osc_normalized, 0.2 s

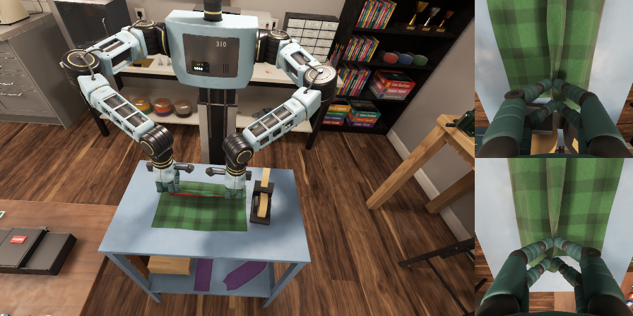R 494 -103 70, -1 0 -100, 100 0 -1, 0, tips 18 -7 131, 19 8 132, -19 4 131, -19 -11 131. L 500 116 70, -1 0 -100, -100 1 1, 0, tips 19 6 132, 19 -9 131, -19 -2 128, -19 7 129. Base. Camera 921 107 696, -69 2 -73, -4 100 6

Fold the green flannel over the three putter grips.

[0.003, 0.001, -0.006, 0.000, 0.000, 0.000, 1.00, 0.000, 0.000, 0.000, 0.000, 0.000, 0.000, 0.000, 0.000, 0.000, 0.000, 0.000, 0.000, 0.000, 0.000, -0.004, 0.000, 0.000, 0.000, 1.00, 0.000, 0.000, 0.000, 0.000, 0.000, 0.000, 0.000, 0.000, 0.000, 0.000, 0.000, 0.000, 0.000, 0.000, 0.000]
